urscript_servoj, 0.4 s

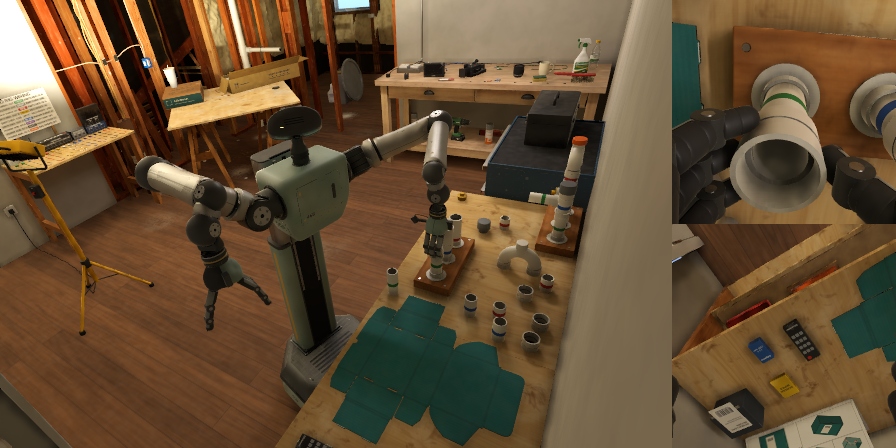R joints 11 135 -1 108 -74 42 31, 403 -498 400, 16 -1 -99, 14 99 1, 126, tips 0 -75 145, 23 74 147, 0 74 147, -23 74 147. L joints 122 51 -121 122 -73 13 85, 454 256 163, 1 -3 -100, -30 95 -3, 43, tips 0 29 144, 23 -23 146, 0 -33 147, -23 -25 146. Torso joints 710. Base. Camera 1164 -714 1102, -67 50 -55, 66 74 -13
servoj([0.1932, 2.3646, -0.0203, 1.8828, -1.2925, 0.7381, 0.5384]) # right
rq_move(0) # right
set_thumb([0.000, -0.075, 0.145]) # right
set_index([0.023, 0.074, 0.147]) # right
set_middle([0.000, 0.074, 0.147]) # right
set_ring([-0.023, 0.074, 0.147]) # right
servoj([2.1250, 0.8962, -2.1198, 2.1270, -1.2713, 0.2302, 1.4784]) # left
rq_move(167) # left
set_thumb([0.000, 0.029, 0.144]) # left
set_index([0.023, -0.023, 0.146]) # left
set_middle([0.000, -0.033, 0.147]) # left
set_ring([-0.023, -0.025, 0.146]) # left
set_torso([0.710])
set_base([0.000, 0.000, 0.0000])

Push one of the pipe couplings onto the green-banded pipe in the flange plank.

servoj([2.1243, 0.8966, -2.1200, 2.1261, -1.2711, 0.2301, 1.4775]) # left
rq_move(160) # left
set_thumb([0.000, 0.031, 0.145]) # left
set_index([0.023, -0.025, 0.146]) # left
set_middle([0.000, -0.035, 0.147]) # left
set_ring([-0.023, -0.027, 0.146]) # left
set_base([0.000, 0.000, -0.0001])
